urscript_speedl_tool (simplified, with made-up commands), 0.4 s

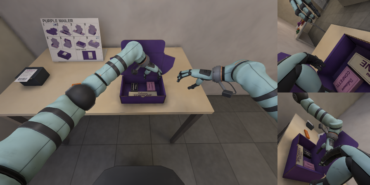R 215 364 343, -33 93 19, -80 -38 46, 48, tips 13 9 104, 18 70 105, 4 70 105. L 75 428 451, 0 99 16, -100 0 -1, 63, tips 12 -1 104, 18 -77 105, 4 -77 105. Base. Head 0 42. Camera 1330, 0 78 62, 100 0 0

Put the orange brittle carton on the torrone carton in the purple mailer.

right: speedl(in_tool([0.000, 0.000, 0.000, 0.00, 0.00, 0.00]), a=5)
right: rq_move(103)
right: set_thumb([0.000, 0.000, 0.000])
right: set_index([0.000, 0.000, 0.000])
right: set_middle([0.000, 0.000, 0.000])
left: speedl(in_tool([0.015, 0.067, -0.038, -0.02, -0.02, -0.35]), a=5)
left: rq_move(29)
left: set_thumb([0.000, 0.010, 0.000])
left: set_index([0.000, -0.012, 0.000])
left: set_middle([0.000, -0.010, 0.000])
set_base([0.000, 0.000, 0.000])
set_head([0.00, 0.00])
